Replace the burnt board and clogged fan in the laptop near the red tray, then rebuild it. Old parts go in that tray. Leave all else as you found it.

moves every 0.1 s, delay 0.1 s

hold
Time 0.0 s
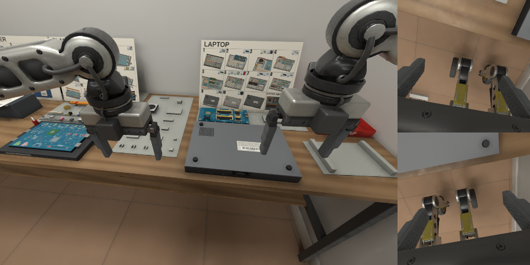C539 R550559308500600500600500494110e613513275 L463567313500600500600500494110e396523289 E504540

E492505
E475516
E460525
E461524
hold
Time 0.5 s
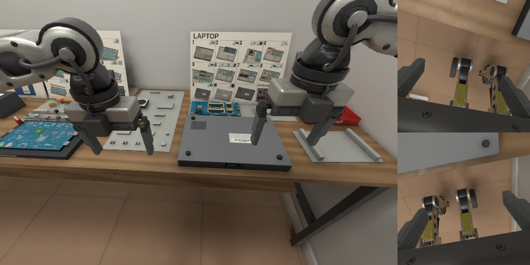C542 R543558312500600500600500502110e609512284 L456566310500600500600500502110e391522281 E499543

hold
hold
hold
hold
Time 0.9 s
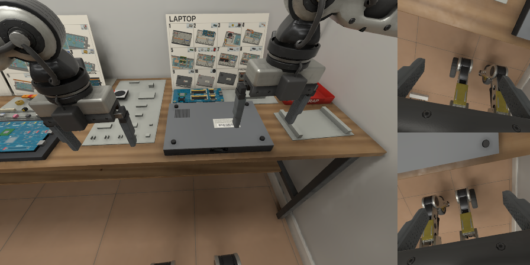C545 R536556316500600500599500511110e604511294 L450565306500600500599500511110e387521272 E494546

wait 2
R500498500 L500498500
R500491500e500491500 L500491500e500491500
R500483500e500483500 L500483500e500483500
R500480500e500479500 L500480500e500479500
R500484500e500483500 L500484500e500483500
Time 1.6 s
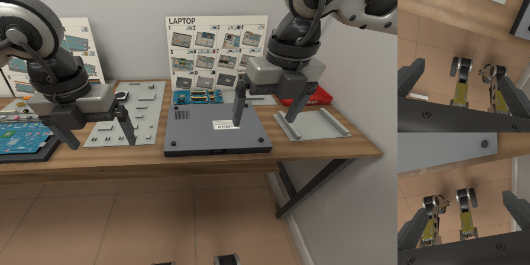C545 R536556316500600500599500511110e604511294 L450565306500600500599500511110e387521272 E494546

R500491500e500490500 L500491500e500490500
L500498500
hold
hold
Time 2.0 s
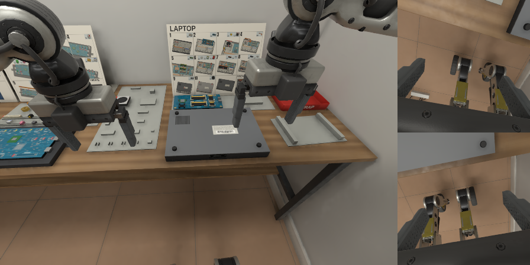C545 R536557316500600500599500511110e604511294 L450565306500600500599500511110e387521272 E494546

hold
B500500498
B501500490
B502500482
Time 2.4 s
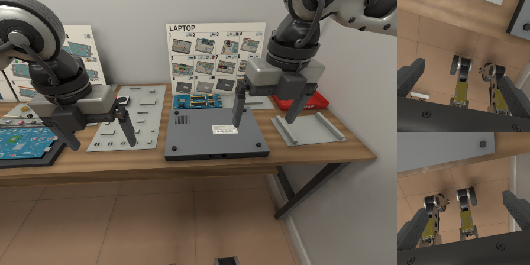C545 R536556316500600500599500511110e604511295 L450565306500600500599500511110e387521272 E494546

B502500481
hold
hold
hold
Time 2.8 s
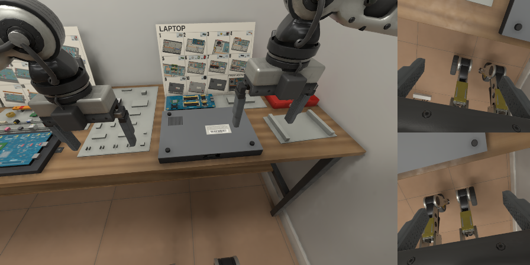C545 R536556316500600500599500511110e604511294 L450565306500600500599500511110e387521272 E494546

hold
hold
hold
R498501500500500501500
R496503499500501502500
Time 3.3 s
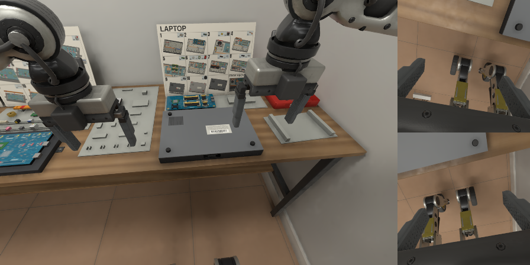C545 R536556316500600500599500511110e604511294 L450565306500600500599500511110e387521272 E494546

R492505499499502503500
R487506498498502505500
R483508497498503508500
R479510496498504510500e498504502
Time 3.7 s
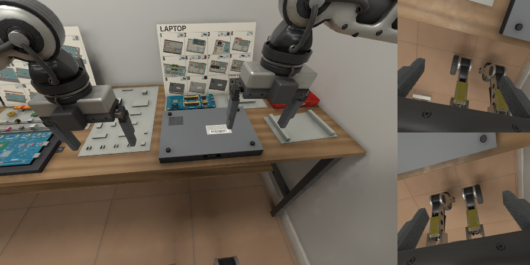C545 R532559315494600498599506508110e604512295 L450565306500600500599500511110e387521272 E494546

R476511495497505511500e498503502
R472511493495506512500
R469512491494508514500
R466511490493509515500e498510504
